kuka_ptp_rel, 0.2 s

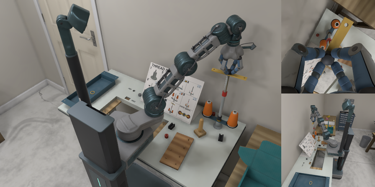R joints 24 18 32 28 1 116 151, 522 -346 447, 6 -4 -100, -97 25 -7, 26, tips 0 -22 156, 22 0 156, 0 23 156, -23 0 157. Torso joints 578. Base. Camera -571 -647 1206, 58 50 -65, 60 -79 -7

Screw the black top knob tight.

PTP_REL {A1 2.47, A2 -3.53, A3 -0.79, A4 1.43, A5 -0.92, A6 -0.55, A7 -21.50}
GRIP(30.6)
SET_thumb({thumb_x 0.0, thumb_y -1.3, thumb_z 0.1})
SET_index({index_x 1.4, index_y 0.0, index_z 0.1})
SET_middle({middle_x 0.0, middle_y 1.4, middle_z 0.0})
SET_ring({ring_x -1.5, ring_y 0.0, ring_z 0.2})
